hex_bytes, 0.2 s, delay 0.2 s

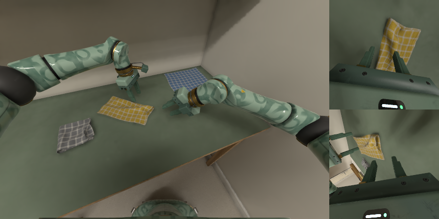R 18 369 306, -69 70 19, 67 71 -20, 40. L -144 376 409, 14 99 -5, -26 -1 -96, 50. Base. Head 0 50. Camera 1254, 0 77 64, 100 0 0

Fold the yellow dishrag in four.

800800800800800800A2C8058058398008008008BF800800800800800
